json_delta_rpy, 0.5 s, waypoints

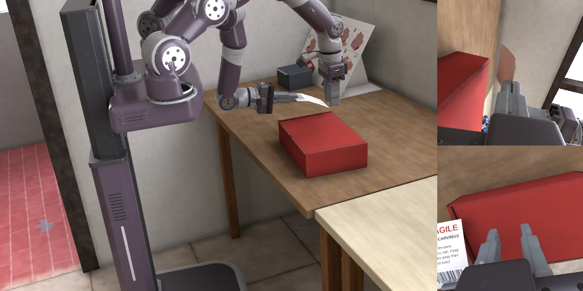R 545 -50 166, 1 -1 -100, 0 -100 1, 30. L 456 67 148, 99 1 -16, 16 0 99, 0. Base. Camera 24 -1465 754, 10 90 -43, 98 -16 -11

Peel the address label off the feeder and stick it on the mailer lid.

{"right": {"position": {"x": 0.2, "y": 0.2, "z": -0.1}}, "left": {"position": {"x": -0.9, "y": -32.1, "z": 0.6}, "rotation": {"roll": -0.2, "pitch": 0.9, "yaw": -0.8}}, "base": {"forward": -0.1, "left": 0.1, "turn_left": 0.0}}
